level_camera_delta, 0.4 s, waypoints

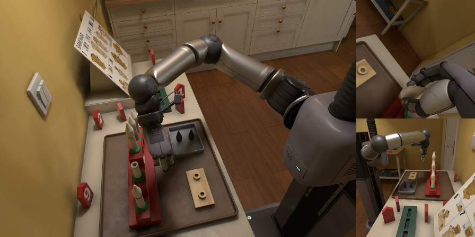R -62 488 352, 0 100 0, 29 0 -96, 16, tips 13 25 104, 20 53 105, 5 54 105, -8 35 48. Base. Camera 666, -4 68 73, 100 6 0

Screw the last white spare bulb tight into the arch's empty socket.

R419473512500491500485t501513497i499494498m500494498r500500500 B500500500
